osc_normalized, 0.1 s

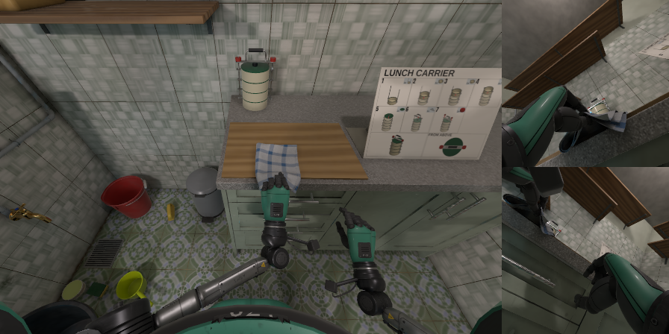R 377 -291 841, 90 0 -44, 44 -1 90, 24, tips 15 20 124, 15 74 125, 7 43 74, -10 41 66, -21 39 60. L 459 -91 946, 98 -8 -21, -21 -1 -98, 0, tips 15 -41 126, 16 -55 127, 6 -45 63, -10 -42 56, -22 -41 51. Base. Head 0 45. Camera 100 0 1389, 67 0 -74, 0 -100 0

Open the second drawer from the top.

[0.000, 0.000, 0.000, 0.000, 0.000, 0.000, 0.49, 0.000, 0.000, 0.000, 0.000, 0.000, 0.000, 0.000, 0.000, 0.000, 0.000, 0.000, 0.000, 0.000, 0.000, 0.000, 0.000, -0.002, 0.014, 0.000, 0.014, -0.014, 1.00, 0.000, 0.000, 0.000, 0.000, 0.000, 0.000, 0.000, 0.000, 0.000, 0.000, 0.000, 0.000, 0.000, 0.000, 0.000, 0.000, 0.000, 0.000, 0.000, 0.000]
